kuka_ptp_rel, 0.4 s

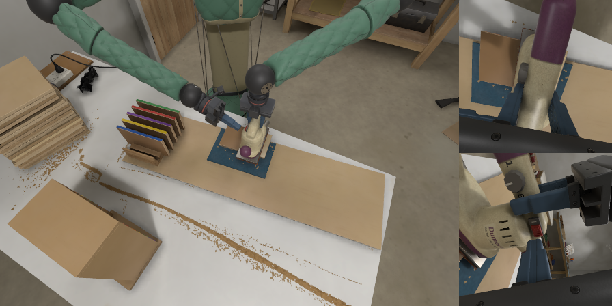R joints 98 41 -127 112 -50 -26 -130, 803 -29 972, 60 77 -22, 14 18 97, 0. L joints 94 30 -104 99 -89 78 -136, 782 43 960, 1 1 -100, 43 90 1, 34. Torso joints 706. Base. Camera 1306 -76 1669, -49 1 -87, 8 100 -3

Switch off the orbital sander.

R: PTP_REL {A1 0.05, A2 1.01, A3 -0.06, A4 0.67, A5 -0.53, A6 0.25, A7 -0.02}
L: PTP_REL {A1 -0.06, A2 -0.57, A3 0.11, A4 0.15, A5 -0.06, A6 0.05, A7 0.73}
L: GRIP(24.4)
